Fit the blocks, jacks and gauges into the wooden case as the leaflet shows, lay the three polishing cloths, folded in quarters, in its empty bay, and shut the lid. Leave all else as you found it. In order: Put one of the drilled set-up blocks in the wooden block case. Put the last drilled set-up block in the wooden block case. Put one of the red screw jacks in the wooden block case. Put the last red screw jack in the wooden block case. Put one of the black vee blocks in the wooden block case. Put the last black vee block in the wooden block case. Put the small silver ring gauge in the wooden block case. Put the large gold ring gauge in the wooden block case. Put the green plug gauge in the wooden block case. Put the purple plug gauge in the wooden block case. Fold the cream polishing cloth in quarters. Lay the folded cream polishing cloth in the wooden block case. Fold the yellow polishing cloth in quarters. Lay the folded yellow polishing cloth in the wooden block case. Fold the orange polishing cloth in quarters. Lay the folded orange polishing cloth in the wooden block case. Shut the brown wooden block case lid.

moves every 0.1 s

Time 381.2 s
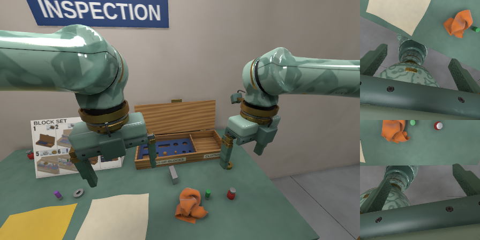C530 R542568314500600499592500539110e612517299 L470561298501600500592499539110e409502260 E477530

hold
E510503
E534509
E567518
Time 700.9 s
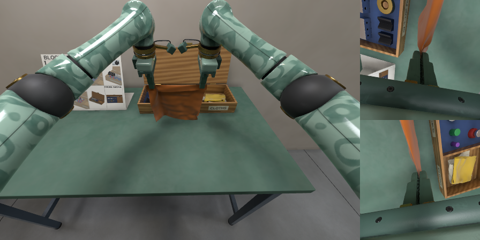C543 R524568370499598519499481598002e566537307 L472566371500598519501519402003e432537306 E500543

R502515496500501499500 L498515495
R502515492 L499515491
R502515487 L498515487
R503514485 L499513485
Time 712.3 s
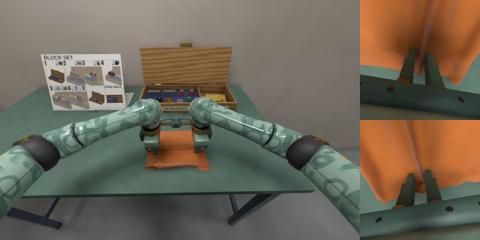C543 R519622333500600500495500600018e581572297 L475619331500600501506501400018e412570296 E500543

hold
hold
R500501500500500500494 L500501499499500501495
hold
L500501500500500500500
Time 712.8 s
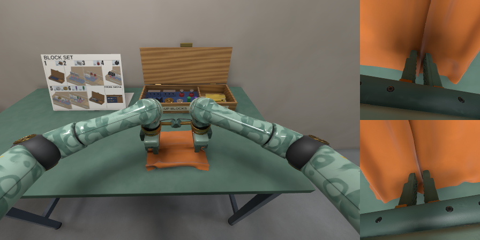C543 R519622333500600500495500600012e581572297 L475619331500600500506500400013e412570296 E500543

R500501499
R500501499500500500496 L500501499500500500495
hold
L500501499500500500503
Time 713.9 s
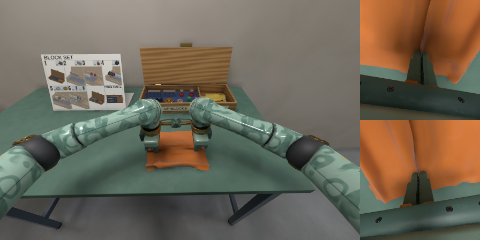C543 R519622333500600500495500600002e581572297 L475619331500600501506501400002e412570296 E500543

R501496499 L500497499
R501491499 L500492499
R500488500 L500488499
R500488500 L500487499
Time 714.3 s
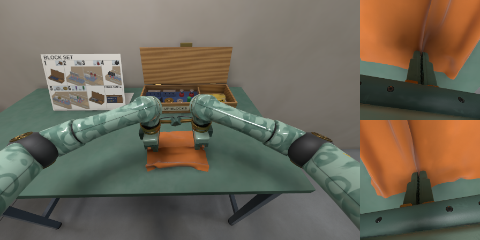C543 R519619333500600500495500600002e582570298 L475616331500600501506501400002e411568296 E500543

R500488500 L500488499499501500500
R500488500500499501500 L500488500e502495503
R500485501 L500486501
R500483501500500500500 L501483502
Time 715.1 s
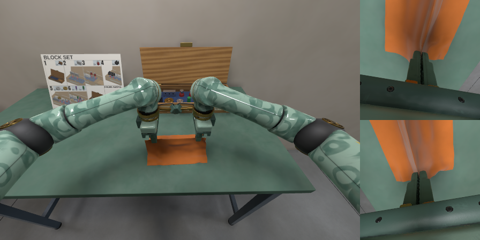C543 R519605334500600500494500600002e583561301 L475602332500600500505500400002e412559299 E500543

R500482502 L500482503
R500482501 L500482502
R500483499e499490502 L500483501500501500500
R500482498500501500500e500490502 L500483500
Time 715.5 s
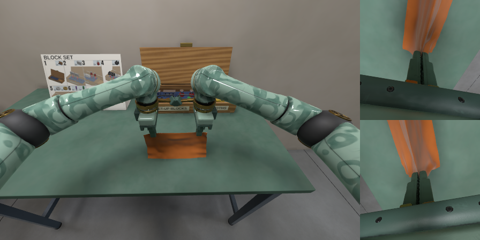C543 R519597335499600500495500600002e583556302 L475595333500600500504500400002e412554301 E500543

R500482496 L500482500500501501500
R501483496500501500500 L500482499500501501500
R501483497500501500500 L501482499500502500500
R500482497499502500500 L501482499
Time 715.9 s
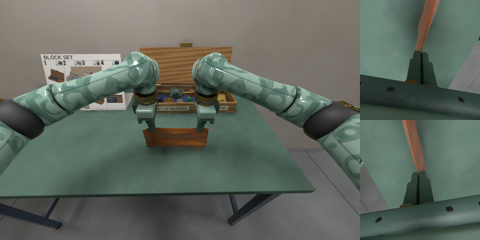C543 R519590334499600500497500600002e583550303 L475587333500600500502500400002e412548302 E500543

R500482496 L500482500
R500484497500501500500 L500484500500501500500
R501490498 L500490499
hold
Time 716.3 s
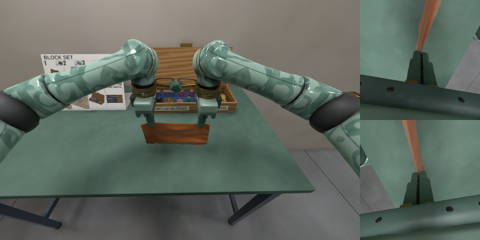C543 R520584333499600500499500600002e584545303 L475582333499600500501500400002e412543302 E500543

hold
hold
hold
hold
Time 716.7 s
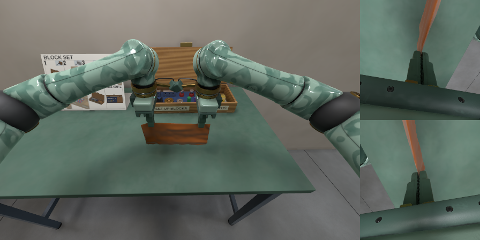C543 R520584333499600500499500600002e584545303 L475582333500600500501500400002e412543302 E500543

hold
hold
hold
hold
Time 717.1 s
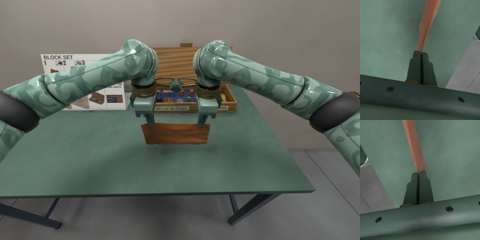C543 R520584333499600500499500600002e584545303 L475582333500600500501500400002e412543302 E500543

R499501511 L500501511e506506502
R499502523 L500502523e512508504
R499503529 L500503529e515507504
R499502530 L499503529
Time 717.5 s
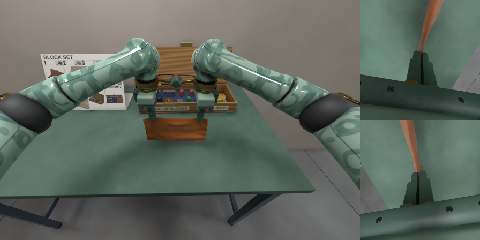C543 R519586342499600499498501600002e580546304 L475583343500600499501499400002e417545303 E500543

R498501528 L499503527
R498502528 L499502527
R499503529501501499500 L500503528
R499504526 L500504525
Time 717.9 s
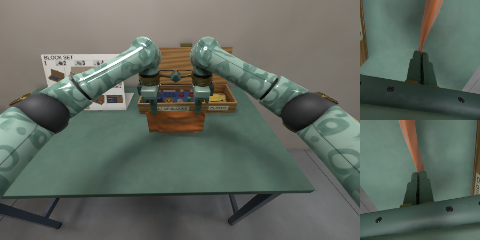C543 R519587353500600499499501600002e571547306 L475584354500600499501499400002e425547305 E500543

R499508512504500500500e493511500 L500509512503500499500
R500513498506500500500 L500514498506500499500
R501516492507500500500 L499516491506500500500
R500516491506500500500 L499516490506500501500
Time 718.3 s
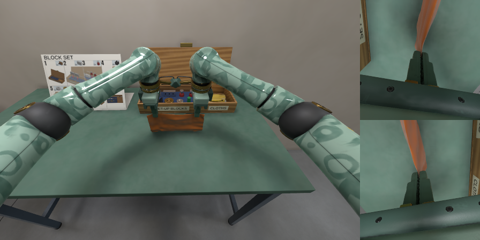C543 R519593355500600507499493600002e572552306 L474591355500600507501507400002e423552305 E500543

R500514489506500501500 L500514489506501500500
R501511487506500500500 L501511487506501500500
R501509485506500500500 L500509485506500500500
R500510485507500500500 L500509485507500500500
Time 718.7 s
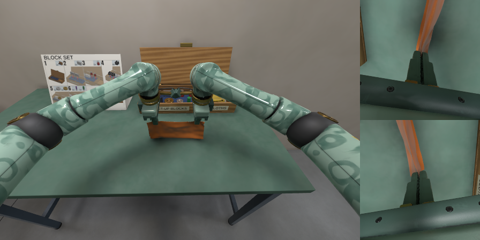C543 R519598349500599517499483599002e578558303 L474596349500599517501517401002e417557302 E500543

R500510486507501500500 L500509486507500500500
R500510486507501500500 L500510485507500500500
R500509485507500500500 L500510485507500500500e490514492
R501510485506500500500 L500510485506500500500
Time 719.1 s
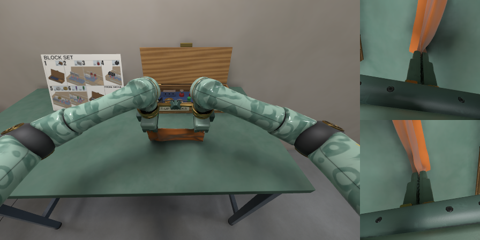C543 R519603343500596527499473596002e583562300 L475600343500596527501527404002e412562298 E500543

R501510485506500500500 L500509485506500500500
R500510486507500500500 L500509486507500500500
R500510485507500500500 L500510485507500500500
R501511485506500500500 L500511485506500500500
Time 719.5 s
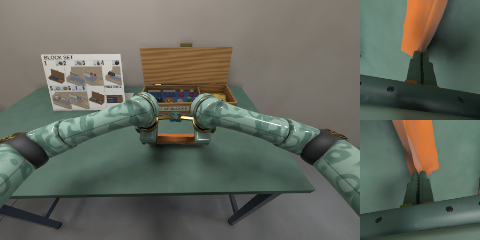C543 R519607337500593537499463593002e587567298 L475605337500593537501537407002e408567295 E500543

R500511486506500500500 L501511485506500501500
R500511486506500500500 L501511486507500501500
R501510486507500500500 L500510486507500500500
R501511485507500500500e504515491 L500510485506500500500
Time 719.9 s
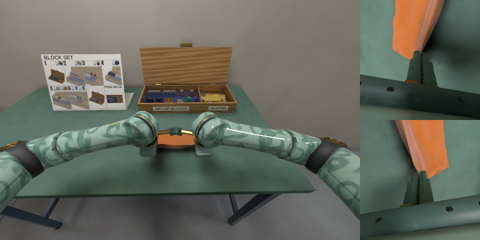C543 R519612331500589546499454589002e589571295 L475609331500589545501545411002e406571292 E500543

R500511485507500500500 L500510485506500500500
R500511486506500500500 L500511485507500500500
R500510486506500500500 L500510485507500500500
R500510485506500500500 L500510485506500500500
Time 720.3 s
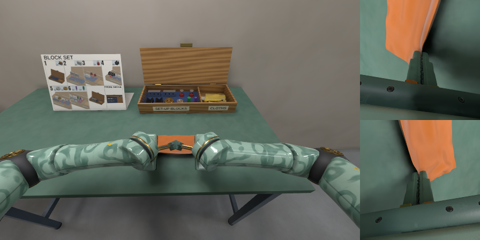C543 R519617324500584554499446584002e591577291 L475614324500584554501554416002e404576289 E500543

R501507486505500500500 L500507486505500500500
R501504488504500500500 L500504488504500500500
R500502488 L500502488
R500502489502500500500 L500501489502500501500
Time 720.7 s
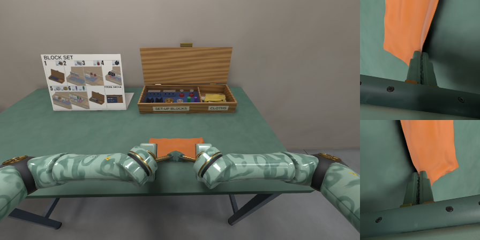C543 R519618319499582558499442581002e591581289 L475616319500582558501558418002e403579286 E500543

R500501493 L501501493
hold
hold
hold
hold
